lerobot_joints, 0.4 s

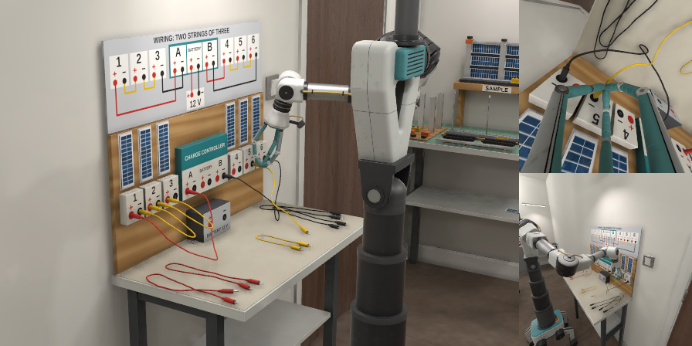R joints 34 60 -39 96 60 -74 -72, 615 -467 970, 31 3 -95, -12 99 0, 0, tips 0 -8 198, 3 2 199, -5 5 198. Torso joints 513. Base. Camera -625 1631 1631, 49 -83 -27, -86 -51 0
{"j1.pos": 34.4, "j2.pos": 60.2, "j3.pos": -38.9, "j4.pos": 96.1, "j5.pos": 59.7, "j6.pos": -74.4, "j7.pos": -72.3, "grip.pos": 0, "thumb_x.pos": 0.0, "thumb_y.pos": -7.7, "thumb_z.pos": 198.0, "index_x.pos": 3.2, "index_y.pos": 2.1, "index_z.pos": 198.8, "middle_x.pos": -4.8, "middle_y.pos": 4.6, "middle_z.pos": 198.1, "t1.pos": 513.2, "forward.pos": 0.0, "left.pos": 0.0, "turn_left.pos": 0.0}

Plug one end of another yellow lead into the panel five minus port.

{"j1.pos": 13.1, "j2.pos": 69.1, "j3.pos": -32.8, "j4.pos": 106.2, "j5.pos": 44.5, "j6.pos": -44.3, "j7.pos": -57.9, "grip.pos": 7, "thumb_x.pos": 0.0, "thumb_y.pos": -14.4, "thumb_z.pos": 200.2, "index_x.pos": 10.3, "index_y.pos": 6.2, "index_z.pos": 199.8, "middle_x.pos": -10.3, "middle_y.pos": 6.1, "middle_z.pos": 199.6, "t1.pos": 513.8, "forward.pos": 0.1, "left.pos": 0.0, "turn_left.pos": 0.0}
